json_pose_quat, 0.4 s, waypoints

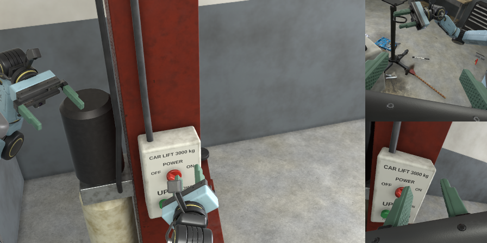R 510 -90 1301, 54 84 -8, 73 -42 54, 43. L 322 185 1400, 22 -91 -35, -97 -25 2, 110. Camera 137 -670 1936, 44 69 -57, 83 -55 -4
{"right": {"position": [0.510, -0.090, 1.301], "rotation": [0.145, -0.521, -0.520, -0.661], "gripper": 0.043}, "left": {"position": [0.322, 0.185, 1.400], "rotation": [0.358, 0.653, -0.498, 0.445], "gripper": 0.110}}

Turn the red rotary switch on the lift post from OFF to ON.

{"right": {"position": [0.519, -0.015, 1.179], "rotation": [0.155, -0.377, -0.600, -0.688], "gripper": 0.039}}
